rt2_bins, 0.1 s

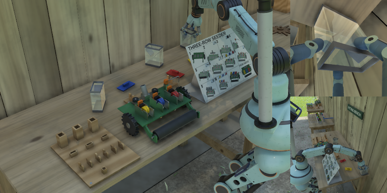R 611 -463 102, 31 -22 -93, 91 -20 35, 52, tips 0 -33 146, 31 17 146, -30 16 146. Base. Camera -419 1471 1054, 49 -68 -55, -82 -57 -4

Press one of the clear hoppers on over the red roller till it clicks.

0 128 128 128 128 128 128 189 128 128 128 128 128 128 128 128 128 128 128 128
